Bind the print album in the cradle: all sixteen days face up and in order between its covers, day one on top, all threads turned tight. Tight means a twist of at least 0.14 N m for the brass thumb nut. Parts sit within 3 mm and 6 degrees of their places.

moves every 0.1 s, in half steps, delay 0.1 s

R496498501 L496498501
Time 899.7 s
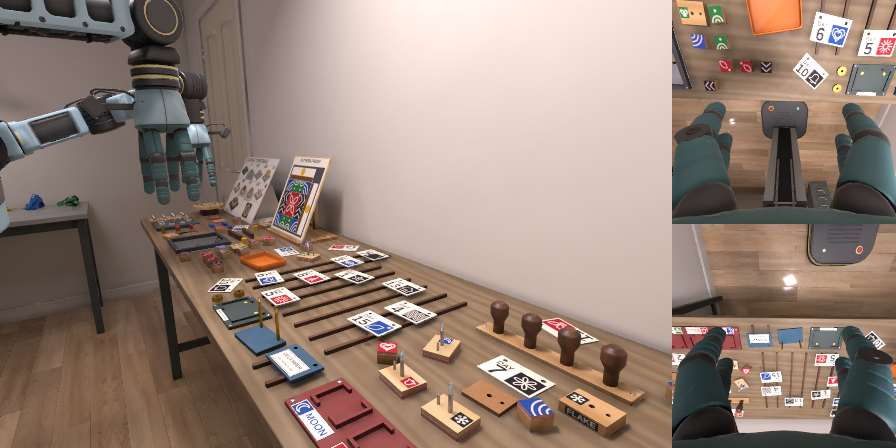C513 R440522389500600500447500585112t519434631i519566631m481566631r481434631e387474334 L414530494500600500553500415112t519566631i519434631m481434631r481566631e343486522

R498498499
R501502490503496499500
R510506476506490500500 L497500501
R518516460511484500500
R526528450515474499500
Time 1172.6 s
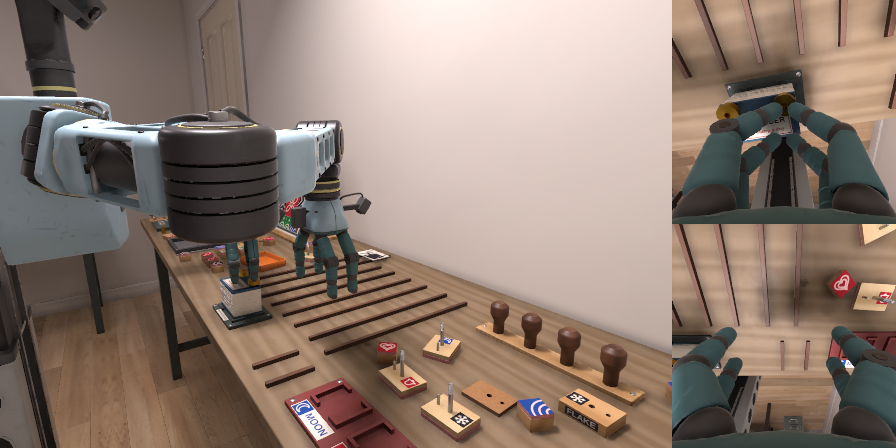C513 R493563404499600500551501414094t519445631i519555631m481555631r481445631e476514330 L452571435500600500523500403005t519511632i519490631m481490631r481511631e419503503

L505506523500650500500
L510506520499650502500i500497502
L515506518499650502500t499498499i500497502
L517506512499650502500
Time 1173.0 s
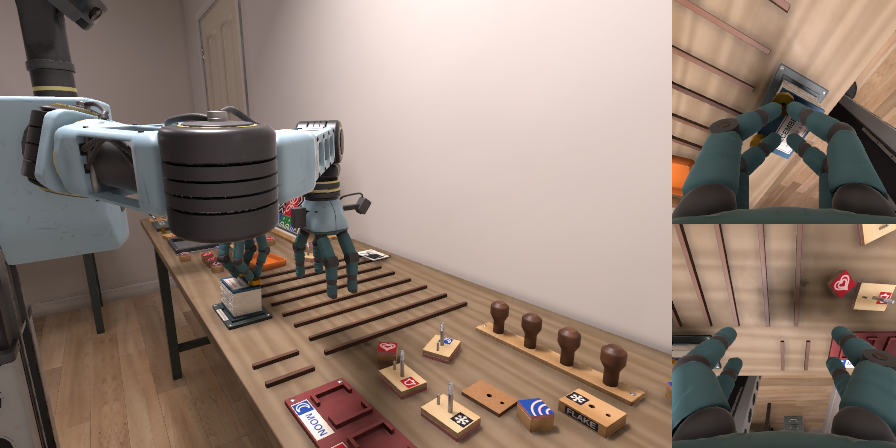C513 R493563404499600500552500414094t519445631i519555631m481555631r481445631e476514330 L452571439500600500440500420004t519510631i519490631m481490631r481511631e418504506

L519506507500652500500
L521506501500652500500
L522506497502650501500
L520506492502650501500i500496502
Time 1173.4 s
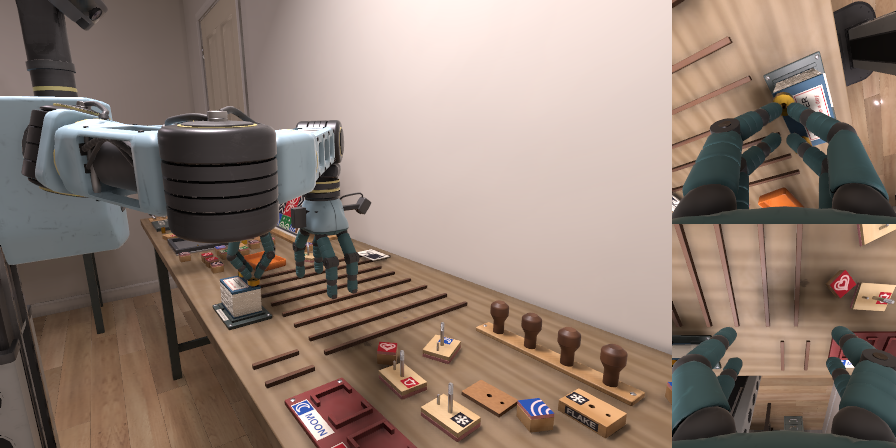C513 R493563404499600500551500414094t519445631i519555631m481555631r481445631e476514330 L456571441500600500400500497004t519511631i519490631m481490631r481511631e418505506

L517504489502640501500t500504499i500489502m500494500r500506500
L509500493500592500500t500513499i500480501m500487500r500513500
L501492498500530500500t500514499i500478501m500488500r500512500
L492492504500456500500t500509500i500478501
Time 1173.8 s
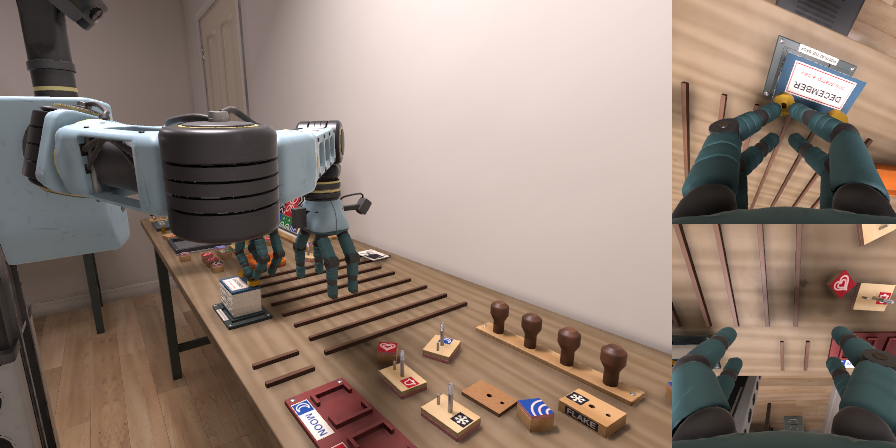C513 R494563404499600500551501414094t519445631i519555631m481555631r481445631e476514330 L459571439500600500428500569010t519514631i519488631m481485631r481515631e419505504

L484492509501404498500i500495499e495486507
L480496510500374500500t500500501i500504499
L477498507500364500500i500507499
L476500502500362500500
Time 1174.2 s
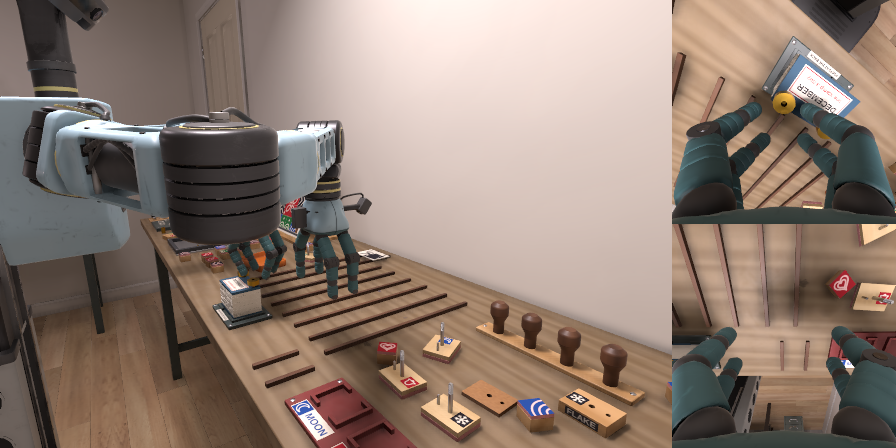C513 R493563404499600500551501414094t519445631i519555631m481555631r481445631e476514330 L458570440500600500406500534036t519524631i519471631m481477631r481523631e418504505

L475500498500362500500i500503500
L477500494500362500500
L479498488500360500500
L482498485500360500500
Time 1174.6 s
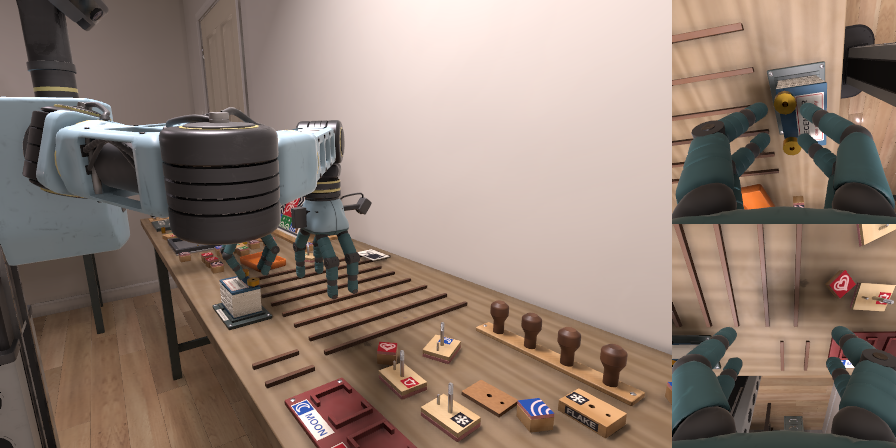C513 R493563404499600500551501414094t519445631i519555631m481555631r481445631e476514330 L454570440500600500412500453031t519523631i519476631m481477631r481523631e418503506

L485500482500360500500
L490500480500360500500
L493500478500360500500e508488484
L499500478500362500500
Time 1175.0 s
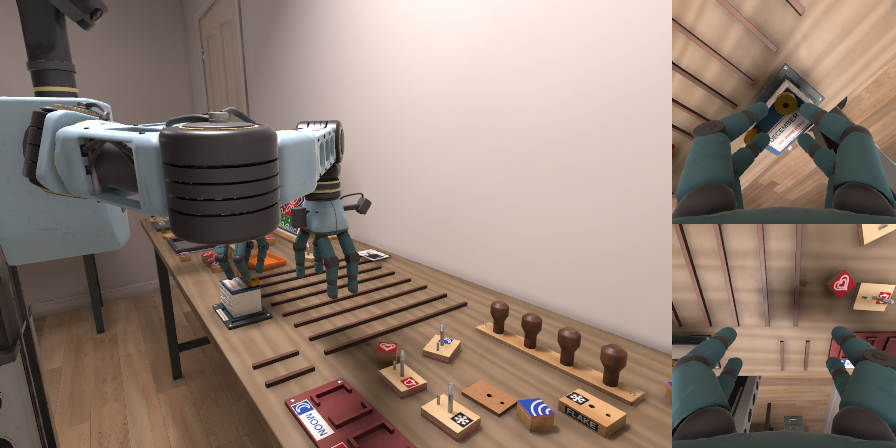C513 R493563404499600500551501414094t519445631i519555631m481555631r481445631e476514330 L452570437500600500476500403030t519523631i519477631m481477631r481523631e419502505

L503500480500362500500
L507498481500360500500
L510498482500360500500
L515498488500360500500
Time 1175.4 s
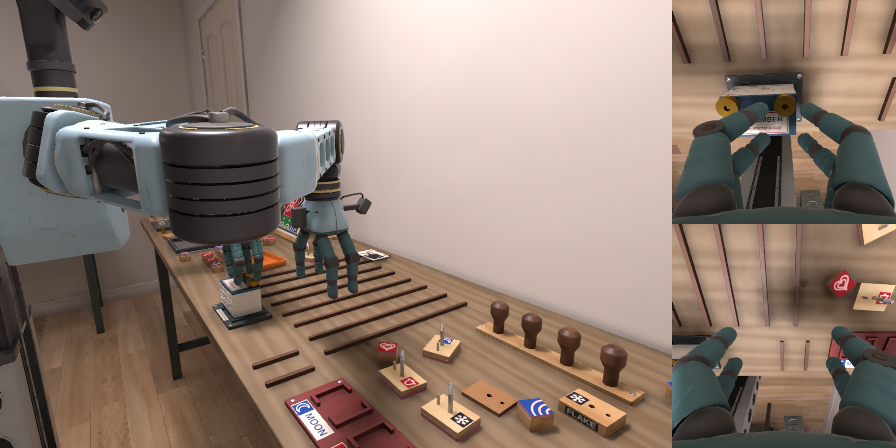C513 R493563404499600500551500414094t519445631i519555631m481555631r481445631e476514330 L452570433499600500556500417030t519523631i519477631m481477631r481523631e420501501

L516500491500362500500
L518500496501362498500
L518500498501368498500
L513498500501408498500
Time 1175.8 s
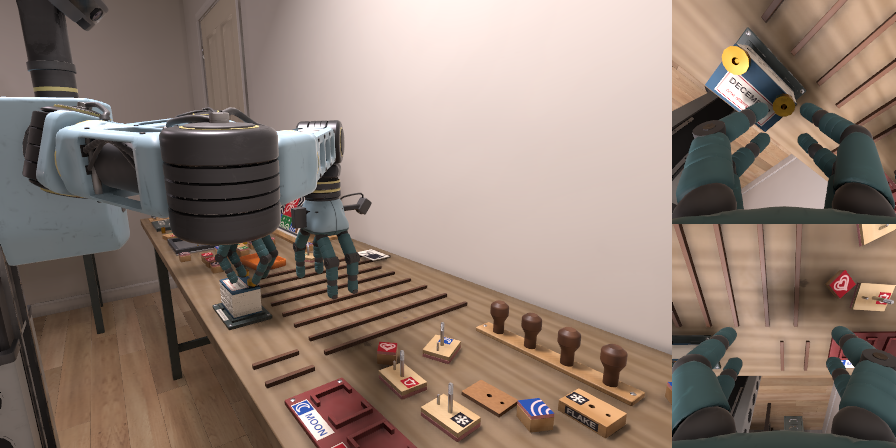C513 R493563404499600500551500414094t519445631i519555631m481555631r481445631e476514330 L456570432499600500599500486030t519523631i519477631m481477631r481523631e421500498

L504498501500452500500
L499498502
hold
hold
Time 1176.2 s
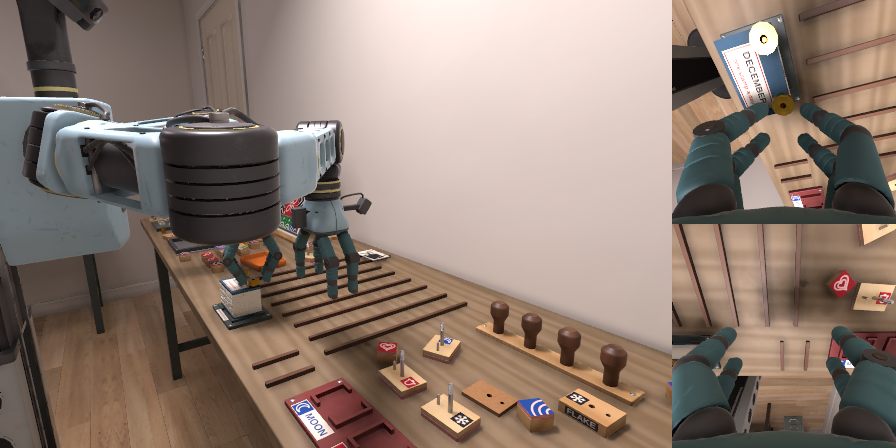C513 R493563404499600500551501414094t519445631i519555631m481555631r481445631e476514330 L457570431500600500596500527030t519523631i519477631m481477631r481523631e422499497

L497512501
L496522501
L496524501
L498516499
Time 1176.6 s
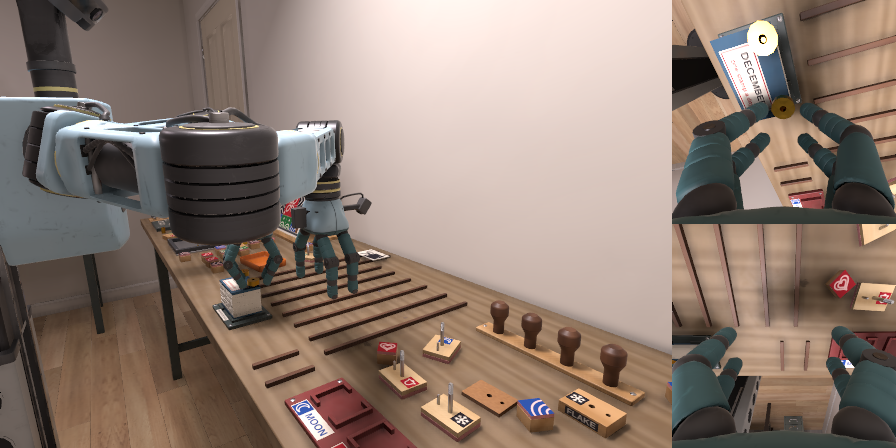C513 R493563404499600500551501414094t519445631i519555631m481555631r481445631e476514330 L457573432500600500596500527030t519523631i519477631m481477631r481523631e422500497

L498508499
hold
hold
Lt500494500i500506500m500506500r500495500
Lt500496499i500504499m500504499r500497499
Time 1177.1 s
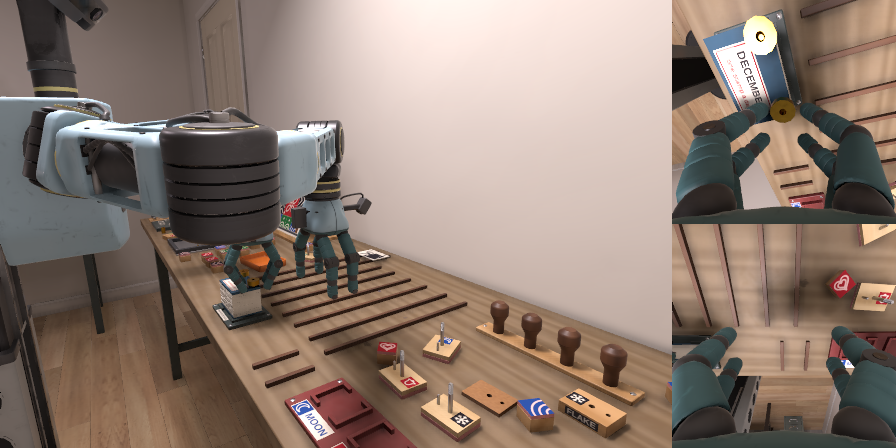C513 R493563404499600500551501414094t519445631i519555631m481555631r481445631e476514330 L457574431500600500596500527030t519523631i519477631m481477631r481523631e422501497

Lt500489496i500517494m500517494r500483495
Lt500495500i500501500m500505500r500496500
Lt500502501i500499500r500498501
Lm500499503r500500503
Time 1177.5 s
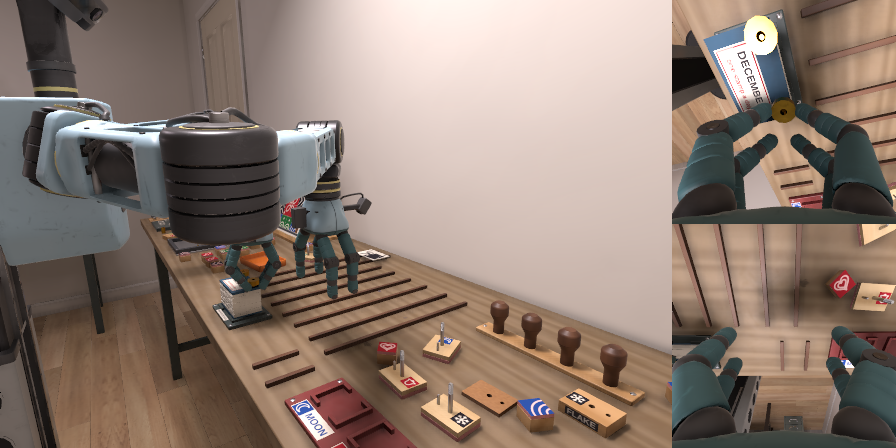C513 R493563404499600500551501414094t519445631i519555631m481555631r481445631e476514330 L457574431500600500596500527020t519517630i519481630m481488629r481513629e422501497

Lm500501501
Lt500496499i500504499m500503499r500497499
Lt500485494i500520492m500519491r500482491
Lt500476489i500534483m500531481r500470481
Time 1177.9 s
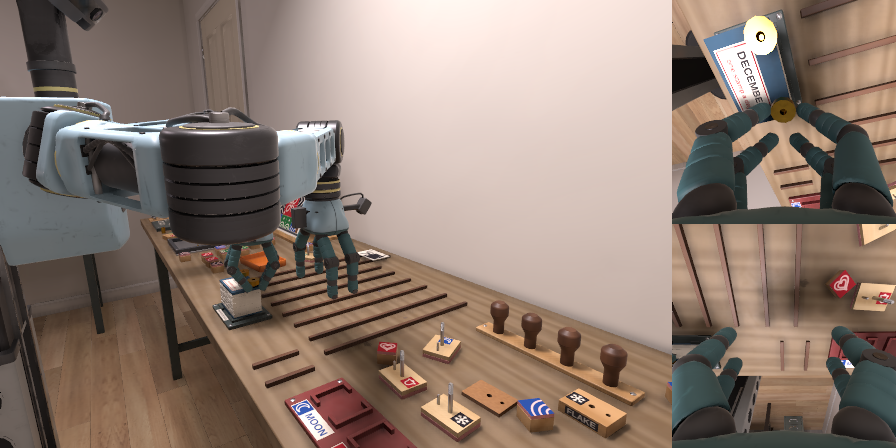C513 R493563404499600500551501414094t519445631i519555631m481555631r481445631e476514330 L457574431500600500596500527023t519519631i519480631m481487631r481514631e422501497

L497500501500502500500t500474486i500538477m500533477r500468477
L494498500501516498500t500476488i500537478m500527481r500473482
L491498501501532498500t500476488r500473482
L489498500500544500500
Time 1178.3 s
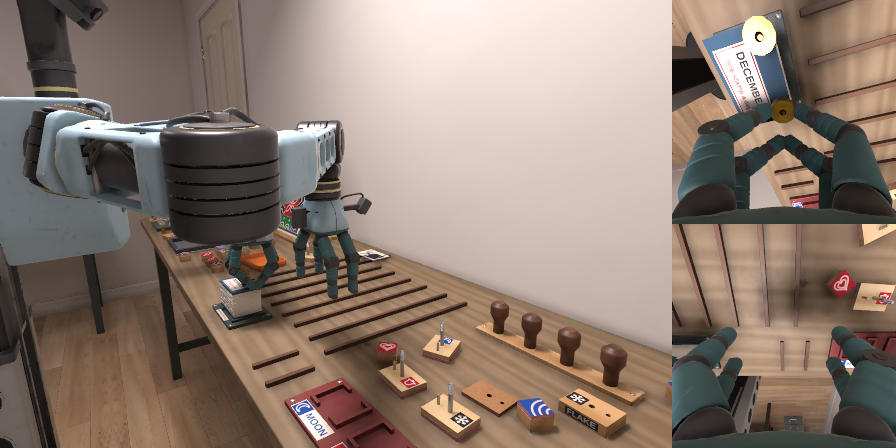C513 R493563404499600500551501414094t519445631i519555631m481555631r481445631e476514330 L457574431500600500597500524017t519515629i519483630m481496627r481506627e422501497

L489498500500548500500
L489498500500548500500
L489498502498548499500
L489498502500548500500
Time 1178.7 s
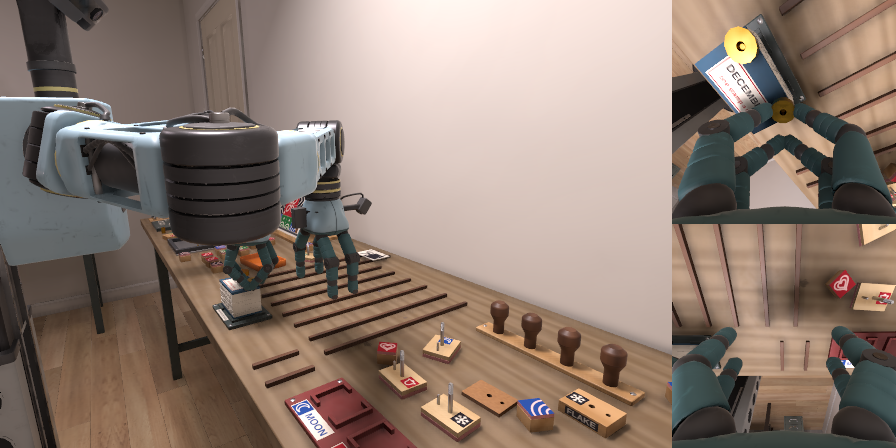C513 R493563404499600500551501414094t519445631i519555631m481555631r481445631e476514330 L456574431500600500600500497016t519515629i519483630m481496627r481505627e422502498

L489498502500550500500
L490498503500550500500
L490500503500548500500
L490498505500548500500
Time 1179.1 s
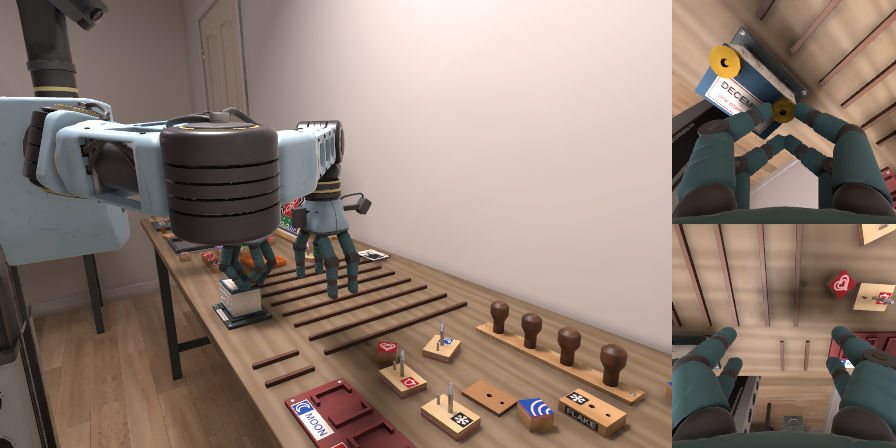C513 R493563404499600500551501414094t519445631i519555631m481555631r481445631e476514330 L455574431499600500595500468016t519515629i519483630m481496627r481505627e422502499

L490498505500548500500
L490498505500548500500
L492498506498548499500
L491498507498550499500
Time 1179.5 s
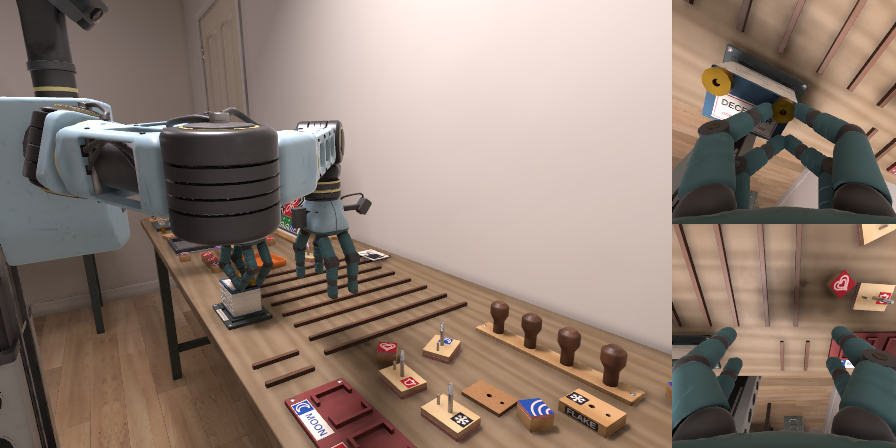C513 R493563404499600500551501414094t519445631i519555631m481555631r481445631e476514330 L453574432499600500581500442016t519515629i519483630m481496627r481505627e421502500

L491500507501550498500
L491500507501548498500
L494500506500548500500
L493498508500548500500
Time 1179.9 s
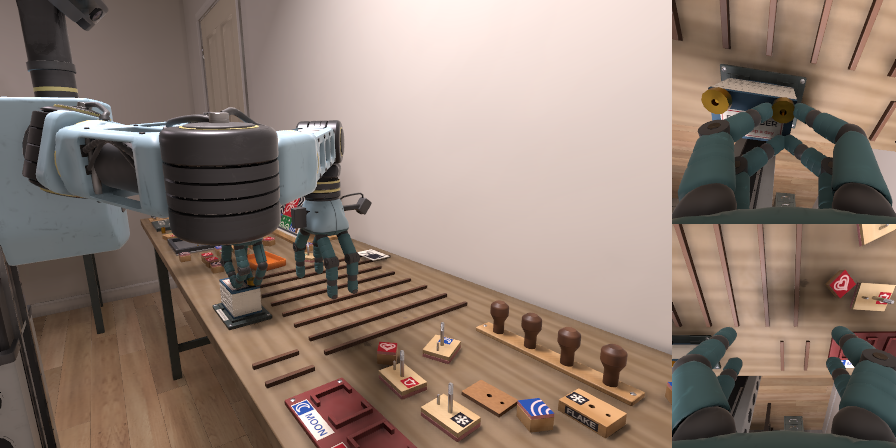C513 R493563404499600500551501414094t519445631i519555631m481555631r481445631e476514330 L452574433500600500561500421016t519515629i519483630m481496627r481505627e421502501

L493498508500548500500
L495498509500548500500i500537477
L495498509500548500500
L497498509500550500500
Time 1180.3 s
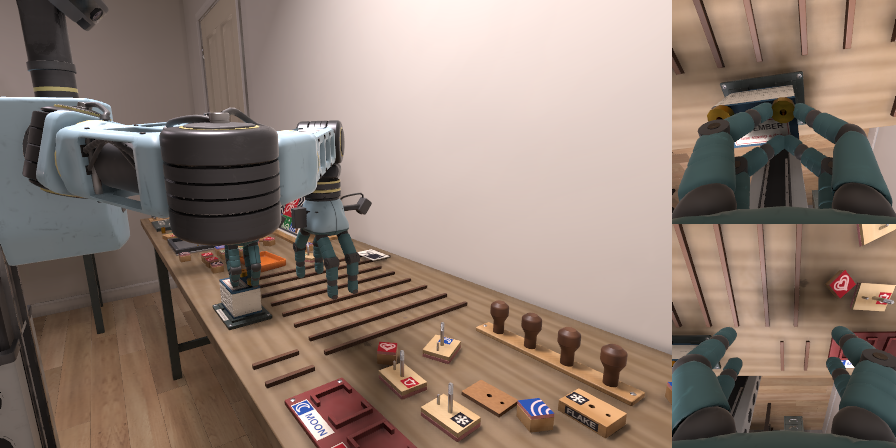C513 R493563404499600500551501414094t519445631i519555631m481555631r481445631e476514330 L452574434499600500535500406016t519515629i519483630m481496627r481505627e420503502

L497498509500550500500
L497498509500548500500
L497500509500548500500
L497500509500548500500
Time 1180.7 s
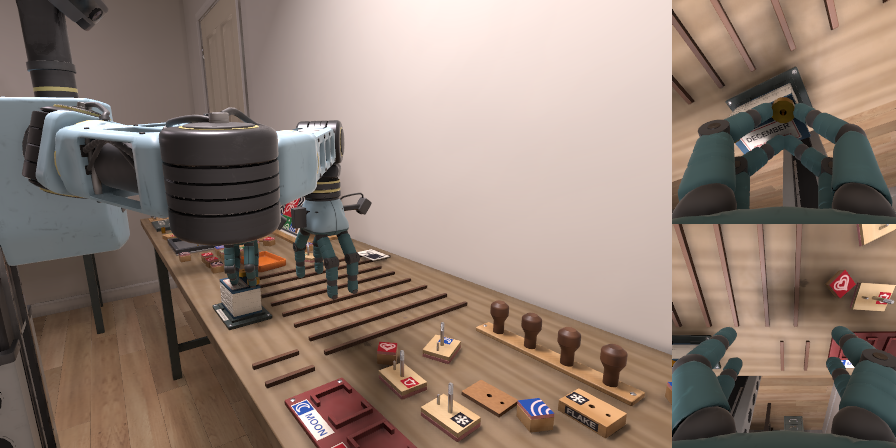C513 R493563404499600500551501414094t519445631i519555631m481555631r481445631e476514330 L451574436499600500506500400016t519515629i519483630m481496627r481505627e419503503

L499500510498548499500
L499498510498548499500
L499498510501548498500
L501498509501550498500
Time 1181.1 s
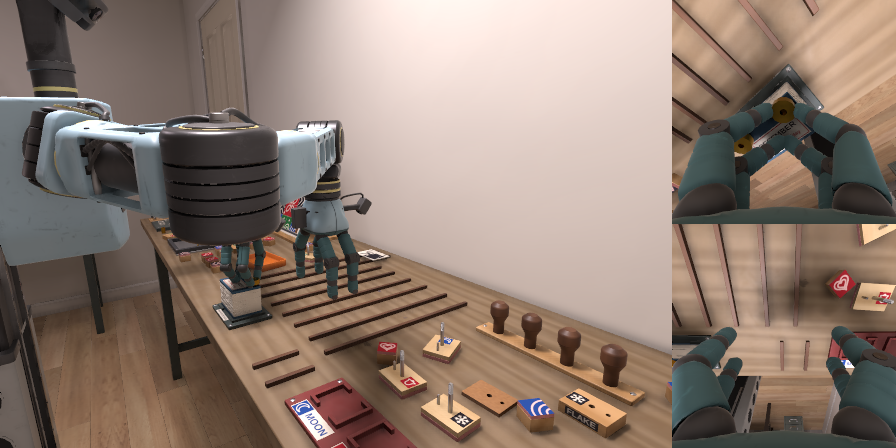C513 R493563404499600500551501414094t519445631i519555631m481555631r481445631e476514330 L452574437499600500477499403016t519516630i519483630m481496627r481505627e419503504

L501500509500550500500
L501500509500550500500
L501498509500548500500
L502498507500548500500
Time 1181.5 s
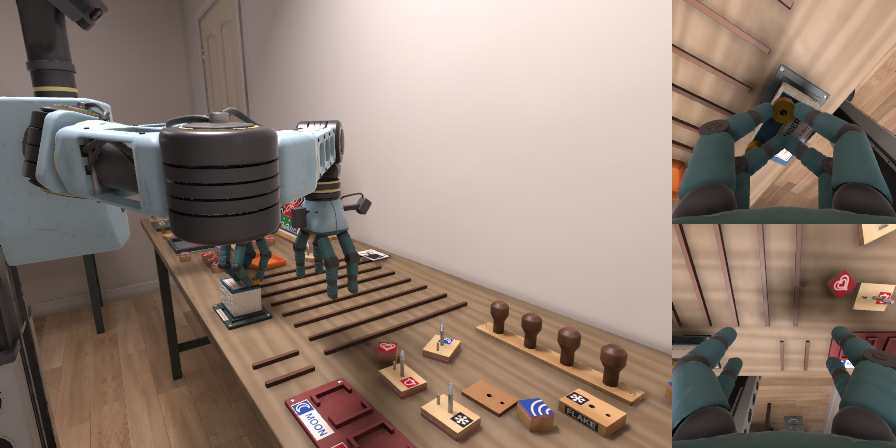C513 R493563404499600500551501414094t519445631i519555631m481555631r481445631e476514330 L452574438499600500449500414016t519515629i519483630m481496627r481505627e418504505

L504498508500548500500
L502500505500540500500
L501498504500528500500
L499498504500520500500
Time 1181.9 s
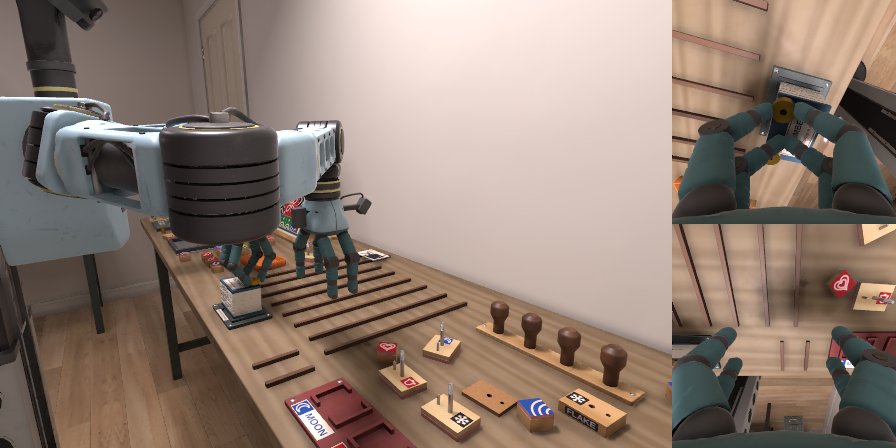C513 R493563404499600500551501414094t519445631i519555631m481555631r481445631e476514330 L453574439499600500428500431016t520516629i519483630m481496627r481505627e418504506

L497500501500498500500
hold
hold
Lt498476489i501537476
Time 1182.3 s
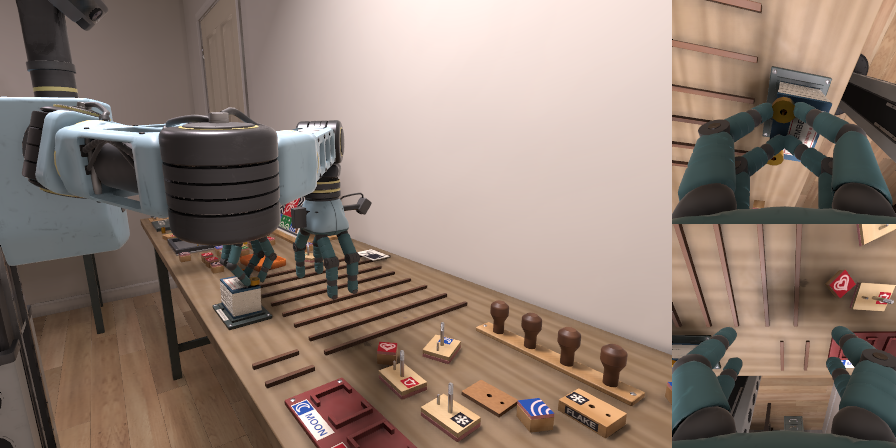C513 R493563404499600500551501414094t519445631i519555631m481555631r481445631e476514330 L453574439499600500425500433016t520516629i519483630m481496627r481505627e418504505

hold
Lt499481492i501531483m500522486r500478486
Lt500492497i500513495m500509495r500491495
Lt500501500i500499500m500499500r500501500
Lt500503500i500497500m500497500r500503500
Lt500504500i500495500m500496500r500505500
Lt500505500i500494500m500488501r500511501
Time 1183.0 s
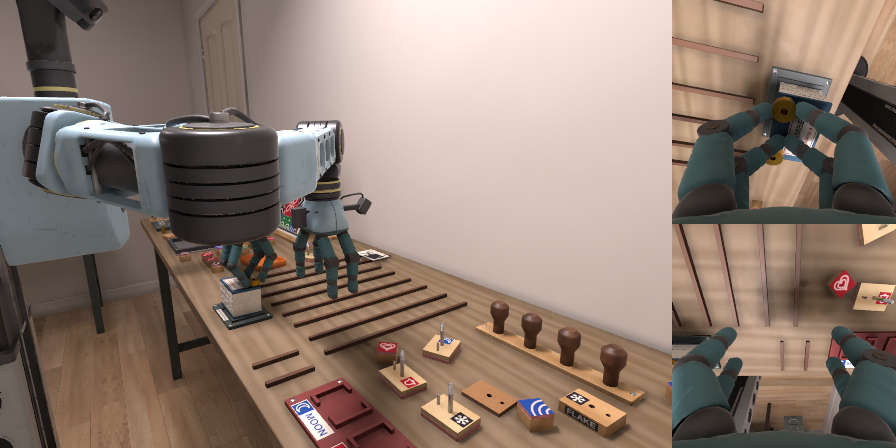C513 R493563404499600500551501414094t519445631i519555631m481555631r481445631e476514330 L453574439499600500426500433021t520518630i519481630m481493628r481508628e418504505

Lt499506501i500496501m500487503r500512503
Lt499504501i500499501m500488503r500511503
Lt499500501m500492502r500507502
Lr500504501
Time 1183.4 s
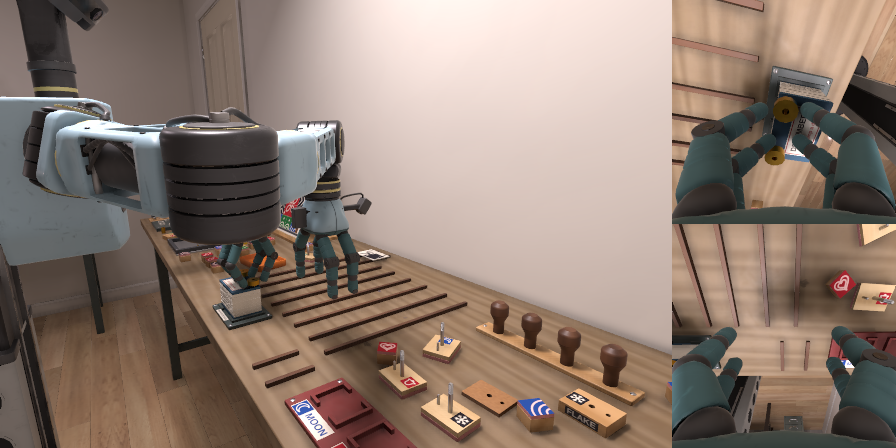C513 R493563404499600500551501414094t519445631i519555631m481555631r481445631e476514330 L453574440499600500426500433032t519524631i519477631m481482630r481518630e418504506

hold
hold
L497474501
L495448502
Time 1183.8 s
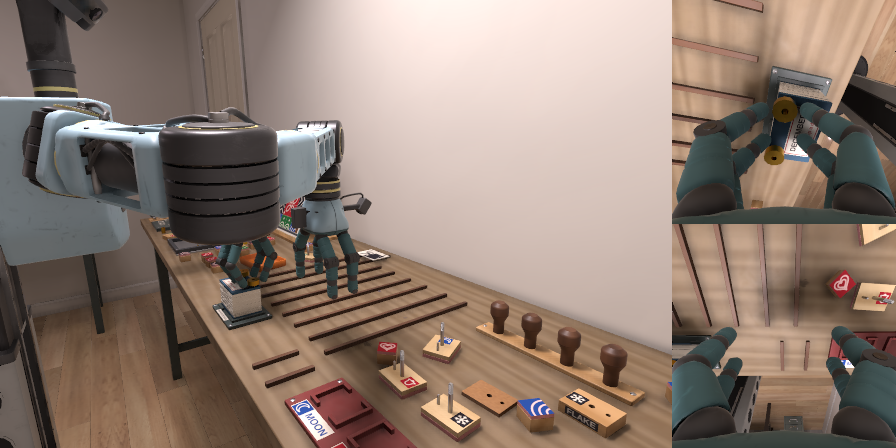C513 R493563404499600500551501414094t519445631i519555631m481555631r481445631e476514330 L453574439499600500426499433030t519523631i519477631m481478631r481522631e418504505

L488416509m500499500r500501500
L477404517t500505500i500494500m500494500r500506500
L456414540t500515500i500485500m500484500r500516500
L434436562i500485500
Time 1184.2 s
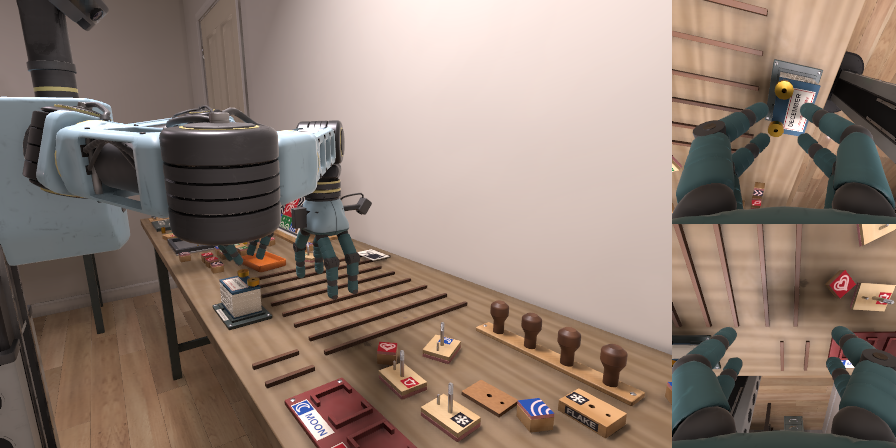C513 R493563404499600500551501414094t519445631i519555631m481555631r481445631e476514330 L451561441500600500426500433034t519525631i519475631m481475631r481525631e416499508

L418460577m500489500r500511500
L414474582
L425484569
L442490552
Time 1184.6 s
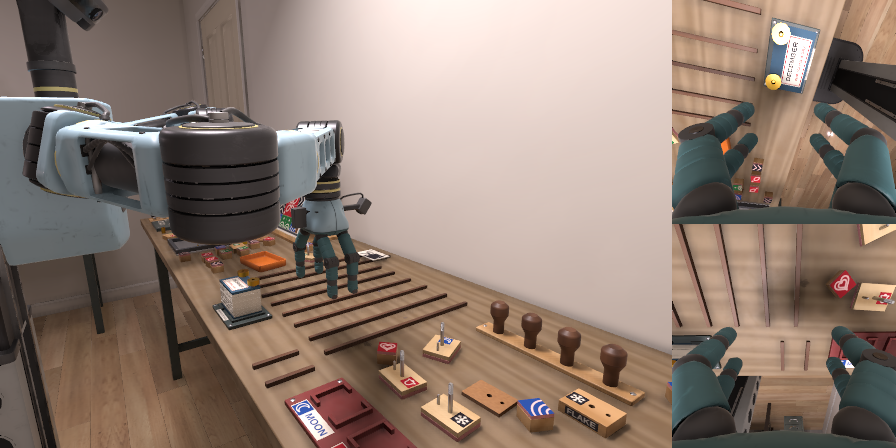C513 R493563404499600500551501414094t519445631i519555631m481555631r481445631e476514330 L438553454500600500426500433059t519538631i519463631m481463631r481537631e405495520

L464496530
hold
hold
hold
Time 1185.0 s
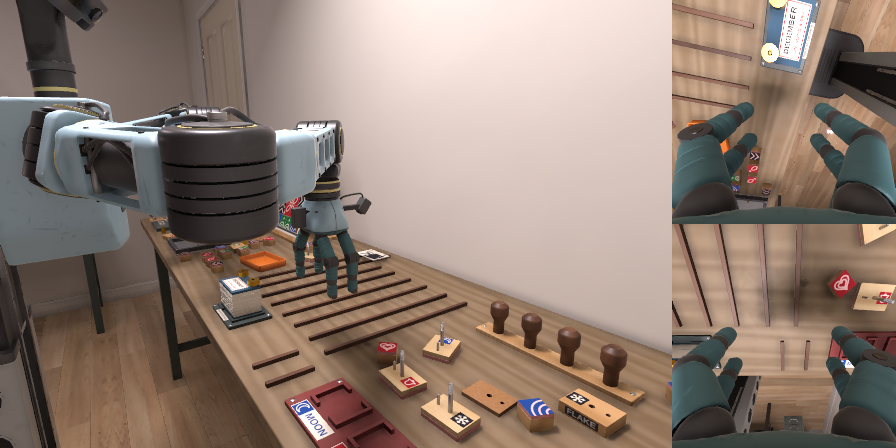C513 R493563404499600500551501414094t519445631i519555631m481555631r481445631e476514330 L432553459499600500426500433059t519538631i519462631m481462631r481538631e397495527

hold
hold
hold
hold
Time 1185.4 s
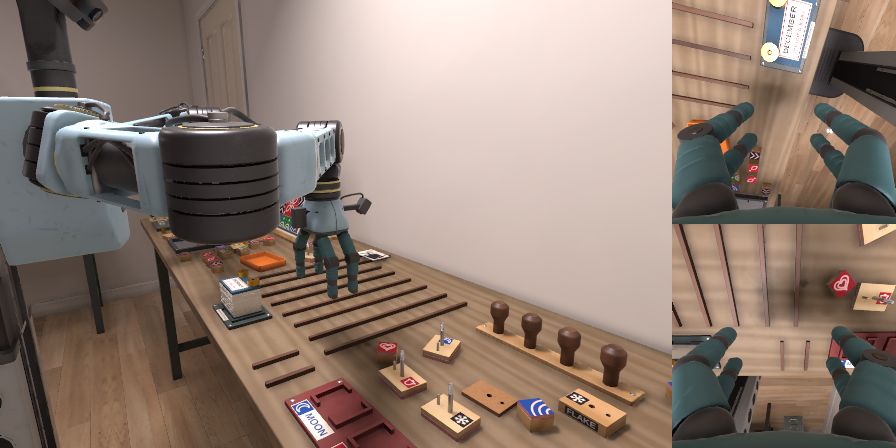C513 R493563404499600500551501414094t519445631i519555631m481555631r481445631e476514330 L432553459499600500426500433059t519538631i519462631m481462631r481538631e397495526

hold
hold
hold
hold
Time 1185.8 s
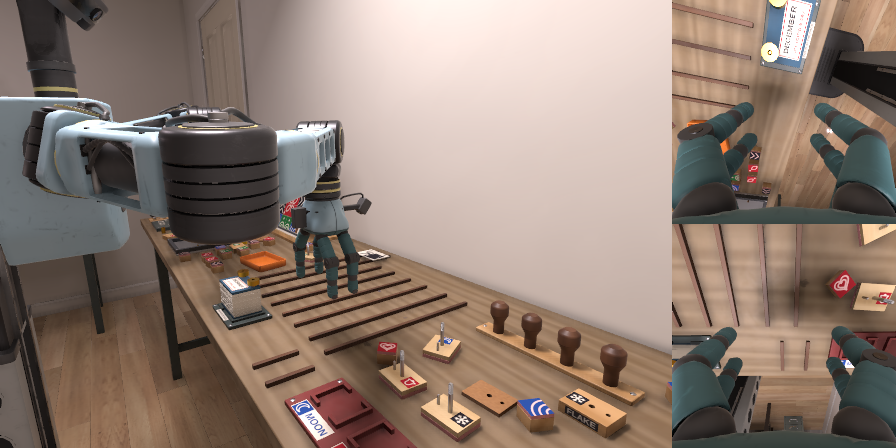C513 R493563404499600500551501414094t519445631i519555631m481555631r481445631e476514330 L432553459499600500426500433059t519538631i519462631m481462631r481538631e397495526

done
